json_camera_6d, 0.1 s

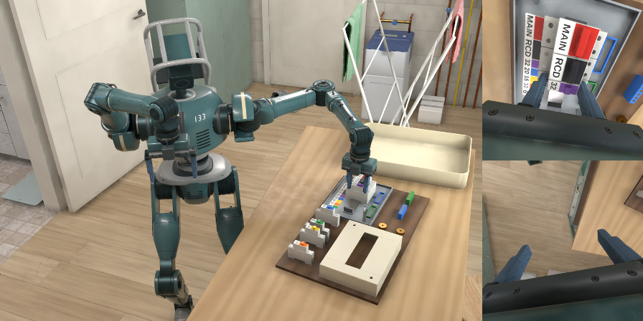R -193 41 1503, 5 84 53, 100 -8 2, 110. L 412 94 1866, 6 85 53, 85 23 -47, 49. Base. Camera 1173, -5 -84 -53
{"right": {"position": [-0.193, 0.041, 1.503], "rotation": [-0.061, -0.530, 0.846, 0.997, -0.079, 0.023], "gripper": 0.110}, "left": {"position": [0.412, 0.094, 1.866], "rotation": [0.520, -0.480, 0.707, 0.852, 0.231, -0.470], "gripper": 0.049}, "base": [0.000, 0.000, 0.000]}

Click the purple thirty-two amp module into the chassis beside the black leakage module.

{"right": {"position": [-0.193, 0.041, 1.503], "rotation": [-0.061, -0.530, 0.846, 0.997, -0.079, 0.023], "gripper": 0.110}, "left": {"position": [0.412, 0.095, 1.866], "rotation": [0.520, -0.480, 0.706, 0.852, 0.232, -0.469], "gripper": 0.054}, "base": [0.000, 0.000, 0.000]}
